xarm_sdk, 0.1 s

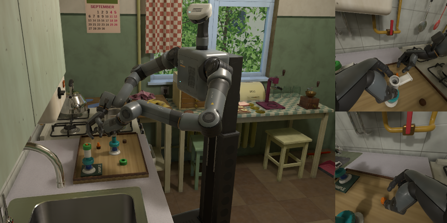R 607 -96 76, -5 63 -78, 96 -19 -21, 12, tips 17 26 123, 25 66 124, 6 44 75, -13 40 67. L 543 21 137, -26 -57 -78, -95 29 11, 12, tips 16 -26 123, 25 -64 125, 6 -45 64, -14 -42 57. Camera 864 1374 726, -39 -86 -33, -91 41 2
right.set_servo_cartesian([606.6, -96.1, 75.7, -164.6, -36.2, 69.6])
right.set_gripper_position(109)
right.move_thumb(16.8, 26.2, 123.3)
right.move_index(25.3, 66.2, 124.5)
right.move_middle(5.6, 43.9, 75.0)
right.move_ring(-13.1, 40.3, 66.6)
left.set_servo_cartesian([543.3, 20.5, 137.2, 172.0, -38.5, -102.1])
left.set_gripper_position(105)
left.move_thumb(15.5, -26.3, 123.2)
left.move_index(25.1, -64.3, 124.7)
left.move_middle(5.6, -45.0, 63.7)
left.move_ring(-13.5, -42.3, 56.7)

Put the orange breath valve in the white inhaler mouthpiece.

right.set_servo_cartesian([606.3, -95.2, 73.5, -164.6, -36.2, 69.6])
right.set_gripper_position(110)
right.move_thumb(16.9, 26.1, 123.3)
right.move_index(25.8, 66.2, 124.5)
right.move_middle(5.6, 44.2, 75.1)
right.move_ring(-13.2, 40.2, 66.5)
left.set_servo_cartesian([543.1, 19.2, 136.0, 172.0, -38.5, -102.1])
left.set_gripper_position(0)
left.move_thumb(20.3, -41.3, 119.2)
left.move_index(24.1, -49.4, 119.9)
left.move_middle(5.6, -45.1, 63.7)
left.move_ring(-13.5, -43.2, 56.8)
